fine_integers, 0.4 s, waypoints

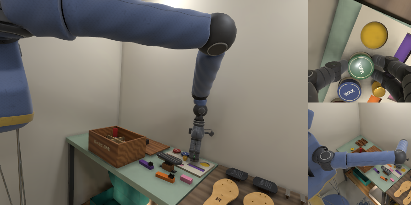R 829 -495 35, -1 0 -100, -98 -22 1, 40, tips 0 -31 176, 15 31 178, -15 32 178. Base. Camera -38 -796 421, 81 57 -11, 58 -81 7
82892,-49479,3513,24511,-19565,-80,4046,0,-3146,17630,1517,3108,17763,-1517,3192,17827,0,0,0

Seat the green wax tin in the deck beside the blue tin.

82809,-49433,3221,24513,-19569,-73,2551,0,-2543,17478,1517,2751,17646,-1517,2592,17676,-5,-3,-4
